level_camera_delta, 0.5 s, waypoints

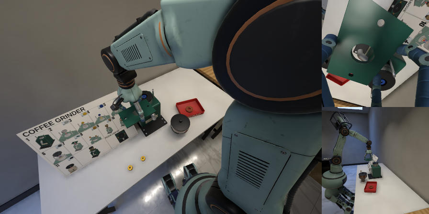R -123 440 322, 0 100 0, -58 0 81, 97, tips 0 -76 145, 39 26 147, -38 26 146. Base. Head -22 53. Camera 1453, 0 80 60, 100 0 0

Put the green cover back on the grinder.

R514474611501501499485t500520503i493484498m503487498 B500500500
